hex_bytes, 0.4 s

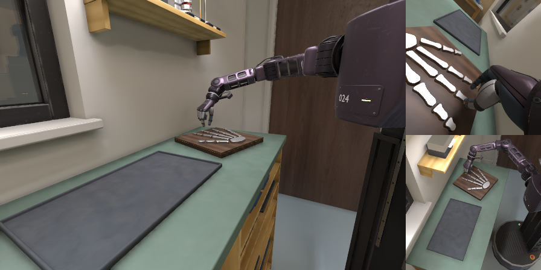R 14 189 899, -2 100 -1, -71 -2 -70, 14, tips 13 21 105, 13 58 106, 5 37 62, -8 34 55, -18 33 49. Base. Camera 260, -1 26 97, 100 2 0

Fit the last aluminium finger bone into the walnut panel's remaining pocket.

82F7E16E880080080082B8047228008028E98018008008008008008008067FF814800800800
